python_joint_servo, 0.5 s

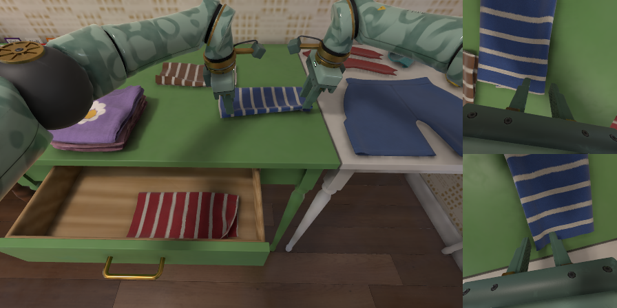R joints 113 23 -104 52 -101 87 -89, 720 -206 843, 15 13 -98, 99 0 15, 33. L joints 110 0 -97 44 -110 89 -73, 696 5 843, 15 -14 -98, -99 -1 -16, 33. Torso joints 173. Base. Head 0 50. Camera 223 0 1199, 64 0 -77, 0 -100 0
right.servo_j([1.969, 0.406, -1.819, 0.910, -1.767, 1.517, -1.552])
right.gripper.move(0.033)
left.servo_j([1.911, -0.003, -1.694, 0.768, -1.919, 1.560, -1.266])
left.gripper.move(0.033)
torso.move(0.173)
base.move(0.000, 0.000, 0.000)
head.move(0.001, 0.873)

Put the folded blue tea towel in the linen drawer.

right.servo_j([1.923, 0.405, -1.815, 0.907, -1.772, 1.469, -1.534])
left.servo_j([1.863, -0.024, -1.699, 0.720, -1.923, 1.515, -1.273])
